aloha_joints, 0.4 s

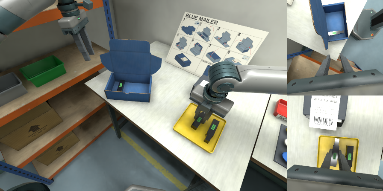R joints 88 42 -94 131 78 -91 123, 482 -185 21, 12 -8 -99, -55 -84 0, 24. L joints 93 50 -74 89 97 -105 -47, 639 341 188, -2 -10 -99, -100 -4 2, 40. Torso joints 603. Base. Head 9 48. Camera 133 12 526, 66 10 -75, 15 -99 0
[1.621, 0.864, -1.292, 1.545, 1.687, -1.834, -0.812, 0.31, 1.531, 0.728, -1.649, 2.285, 1.358, -1.590, 2.145, 0.19, 0.603, 0.000, 0.000, 0.000, 0.150, 0.841]

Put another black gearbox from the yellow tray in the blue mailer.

[1.619, 0.866, -1.292, 1.548, 1.687, -1.832, -0.812, 0.31, 1.625, 0.726, -1.598, 2.286, 1.485, -1.629, 2.140, 0.00, 0.605, 0.000, 0.000, 0.000, 0.151, 0.843]
